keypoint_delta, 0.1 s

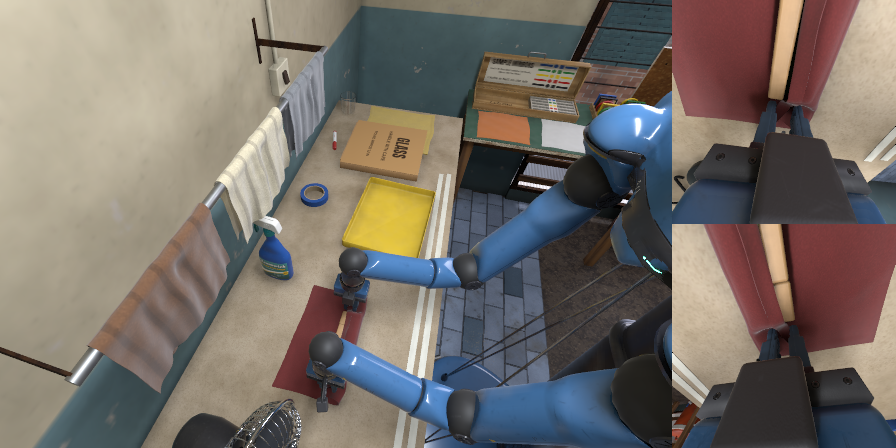R 37 979 536, 0 100 0, -96 0 29, 17. L -28 981 306, 1 100 0, 96 -1 -29, 23. Base. Camera 1845, -1 75 66, 100 1 0

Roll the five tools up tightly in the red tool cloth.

R501500500494501501505501498 L500499500492501502507501498 B500500500
